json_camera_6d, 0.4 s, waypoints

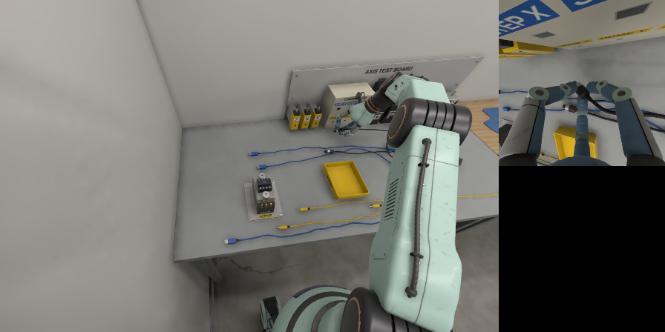R 392 -156 890, -34 39 86, 79 61 4, 16, tips 0 -17 146, 15 9 147, -12 8 146. Base. Head -8 54. Camera 1542, 0 -59 -81
{"arm": {"position": [0.392, -0.156, 0.890], "rotation": [0.507, -0.693, 0.513, 0.794, 0.607, 0.036], "gripper": 0.016, "thumb": [0.000, -0.017, 0.146], "index": [0.015, 0.009, 0.147], "middle": [-0.012, 0.008, 0.146]}, "base": [0.000, 0.000, 0.000], "head": [-0.140, 0.940]}

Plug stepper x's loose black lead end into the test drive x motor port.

{"arm": {"position": [0.414, -0.163, 0.879], "rotation": [0.522, -0.687, 0.506, 0.782, 0.622, 0.038], "gripper": 0.000, "thumb": [0.000, -0.006, 0.140], "index": [-0.008, 0.000, 0.133], "middle": [0.010, 0.001, 0.132]}, "base": [0.000, 0.000, 0.000], "head": [-0.140, 0.940]}
